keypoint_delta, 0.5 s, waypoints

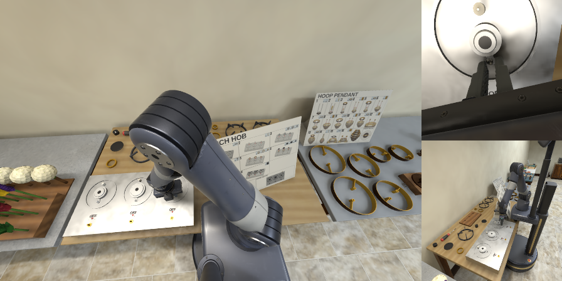R -179 699 189, 0 100 0, 98 0 21, 14. Base. Camera 778, 0 81 59, 100 0 0

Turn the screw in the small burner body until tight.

R503500501517500495482500506 B500500500
